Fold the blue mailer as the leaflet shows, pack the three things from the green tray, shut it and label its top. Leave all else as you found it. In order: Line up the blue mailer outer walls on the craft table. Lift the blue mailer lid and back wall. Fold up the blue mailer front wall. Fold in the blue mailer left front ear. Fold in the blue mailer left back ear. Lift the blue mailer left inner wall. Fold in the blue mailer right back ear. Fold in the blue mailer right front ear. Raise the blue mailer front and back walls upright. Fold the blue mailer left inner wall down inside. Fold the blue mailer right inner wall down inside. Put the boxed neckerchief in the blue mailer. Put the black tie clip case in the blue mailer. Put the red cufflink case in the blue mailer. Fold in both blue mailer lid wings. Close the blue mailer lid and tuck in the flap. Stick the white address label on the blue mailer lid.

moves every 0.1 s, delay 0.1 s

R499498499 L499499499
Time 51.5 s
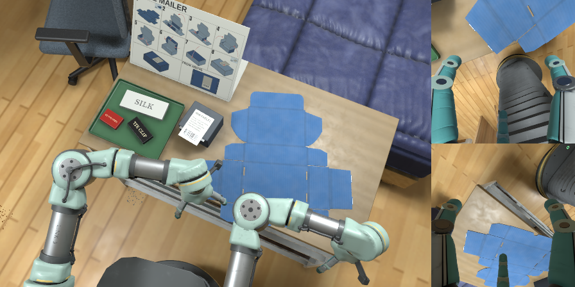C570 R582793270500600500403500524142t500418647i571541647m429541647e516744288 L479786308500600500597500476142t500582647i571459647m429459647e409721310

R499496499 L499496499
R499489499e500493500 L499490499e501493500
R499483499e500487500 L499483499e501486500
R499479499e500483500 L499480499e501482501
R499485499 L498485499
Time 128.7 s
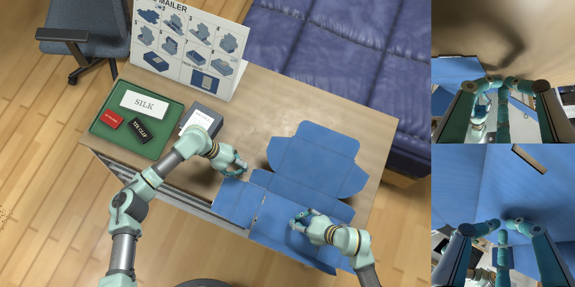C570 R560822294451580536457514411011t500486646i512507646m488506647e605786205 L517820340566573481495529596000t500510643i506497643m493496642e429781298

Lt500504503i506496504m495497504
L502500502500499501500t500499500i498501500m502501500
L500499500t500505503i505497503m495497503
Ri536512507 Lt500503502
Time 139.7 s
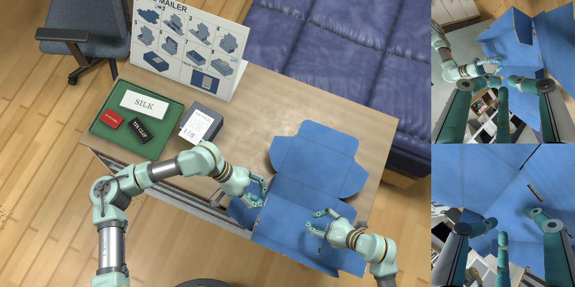C570 R575814293447573543472533410042t500480647i544521651m484510647e611782197 L527784305568567469435574517018t500519645i514493643m487493643e422762303

R557494500520488496500t500498499i494500497m499501498 L535537484502496513500t500499502i503498503m497498503
R554499503521488495500t500497500i486494497m497502500 L532544486502496513500
R550503506521488495500t500495500i492497498m495503500 L529547487502496512500t500497501i500500502m499500502
R544509508521489495500 L526548488502496512500t500494498i496502498m504502498
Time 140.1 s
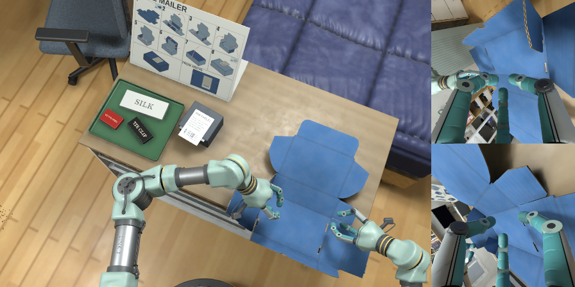C570 R596812293442563552488557419038t500476646i529516648m480512646e613780194 L541799299556579473422560514021t500519647i516491646m485491646e441762304

R536512510521490494500t500495500i499500499m495502500 L522547488502496512500t500496500i498501500m502501500
R524516512521491494500t500497500 L519543489502496511500t500496498i495503497m506503497
R514516513521491493500 L516536489502496510500t500489494i485509491m515509491
R506512509515494495500 L510523492t500499500i499501500m501501500
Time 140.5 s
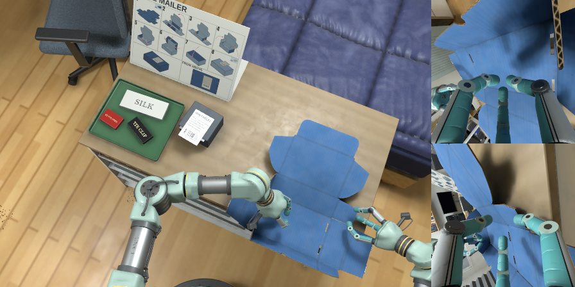C570 R608816297438552559501575434043t500470646i526515647m474514646e610781201 L548815296545586477413549511009t500513645i511494644m489494644e453766302

Lt500494498i493504497m507504497
L500502499500500501500t500505503i505496504m494496504
Lt500498499i497501499m503501499
Lt500505502i505497503m495497503
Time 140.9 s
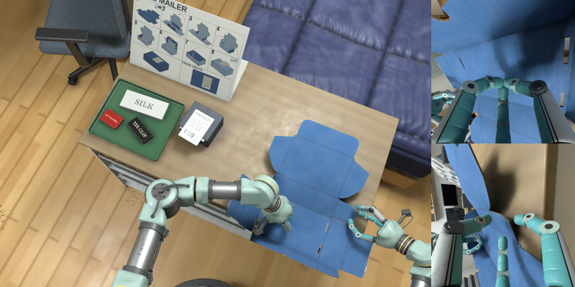C570 R609819299438548562506582442044t500470646i526515646m474515646e609782203 L551819295542588478411545510001t500509644i507496643m493496643e455767301

Lt500503502
R496499500 L500499498
R492499502 L503499495
R488499503 L504502493500499500500
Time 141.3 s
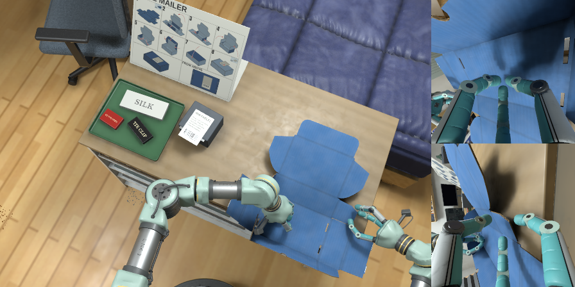C570 R609819299438548562506582442044t500470646i526515646m474515646e609782203 L551819295542588478411545510011t500514647i512493646m489494646e456767301

R485499504 L503507495
R484500504 L500511497
R484500503 L499512499
R486497499501497498500 L498510500
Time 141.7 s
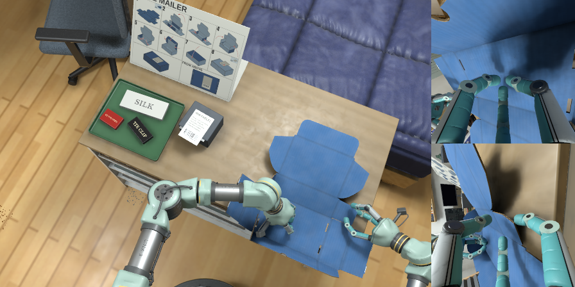C570 R605819301438548562506581442043t500470646i526514646m474515646e608784202 L552822293542588478411545509010t500512646i512493646m488493646e457768300

R489492493504492494500 L499508500t500504501
R492487487506487491500 Lt500507503
R493483483508485489500 Lt500509504
R491484480508485489500 Lt500510506
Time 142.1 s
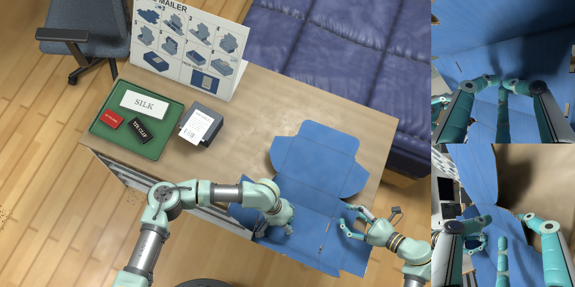C570 R602817299436550559515583446044t500470646i527515647m474515646e609783201 L552823293542588478411545509007t500508643i512493646m488493646e457769300

R489488478507486490500 Lt500512506
R487491476507486491500 Lt500513506
R486493476506487492500i497500500 Lt500514506
R488494480505489494500 Lt500515507
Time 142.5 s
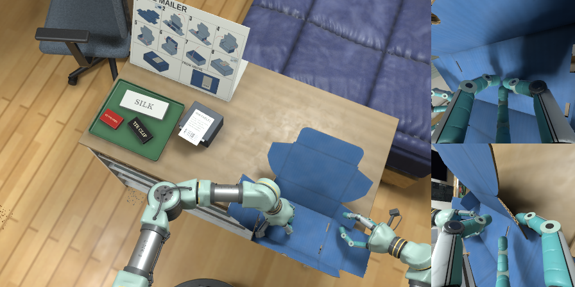C570 R599813292433553552533584457045t500470646i528515647m474515646e612781195 L552823293542588478411545509008t500508643i512493646m488493646e457769300

R492496488 Lt500516507
Ri496499499 Lt500517507
R498499498i496499499 Lt500517507
Lt500518507
